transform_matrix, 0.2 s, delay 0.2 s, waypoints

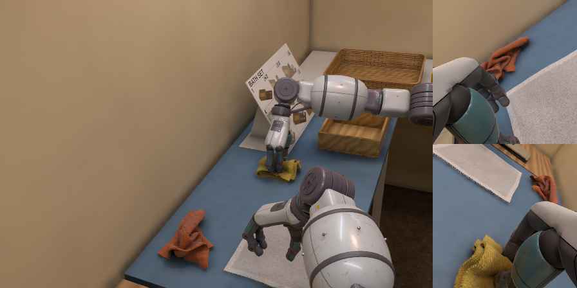R 734 -297 832, 0 2 -100, 9 100 2, 11, tips 20 33 154, 26 65 155, 6 65 155. L 605 150 905, 2 0 -100, -100 7 -2, 52, tips 21 -22 153, 30 -94 155, 6 -95 154. Camera 343 943 1693, 38 -77 -50, -91 -40 -8
right matrix: -0.996 0.085 -0.004 0.734 0.085 0.996 0.023 -0.297 0.006 0.023 -1.000 0.832; gripper: 0.011; thumb: 0.020 0.033 0.154; index: 0.026 0.065 0.155; middle: 0.006 0.065 0.155
left matrix: -0.070 -0.997 0.023 0.605 -0.998 0.070 0.003 0.150 -0.005 -0.022 -1.000 0.905; gripper: 0.052; thumb: 0.021 -0.022 0.153; index: 0.030 -0.094 0.155; middle: 0.006 -0.095 0.154

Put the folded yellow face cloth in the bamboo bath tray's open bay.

right matrix: -0.996 0.085 -0.005 0.734 0.085 0.996 0.024 -0.298 0.007 0.023 -1.000 0.856; gripper: 0.000; thumb: 0.024 0.063 0.145; index: 0.029 0.047 0.147; middle: 0.007 0.056 0.151
left matrix: -0.070 -0.998 0.010 0.606 -0.998 0.070 0.008 0.149 -0.009 -0.009 -1.000 0.905; middle: 0.006 -0.094 0.154
